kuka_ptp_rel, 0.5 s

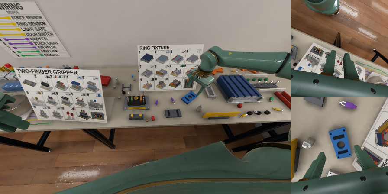R joints 98 69 -110 101 -118 87 -104, 439 -403 106, 0 -1 -100, 94 35 0, 68. L joints 126 74 -99 137 152 -121 104, 306 294 294, 0 0 -100, 1 100 0, 19. Torso joints 371. Base. Camera 126 -19 550, 59 -15 -80, -25 -97 0

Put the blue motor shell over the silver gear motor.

R: PTP_REL {A1 -2.25, A2 -0.60, A3 -0.10, A4 -1.66, A5 0.33, A6 -2.65, A7 -0.28}
R: GRIP(67.7)
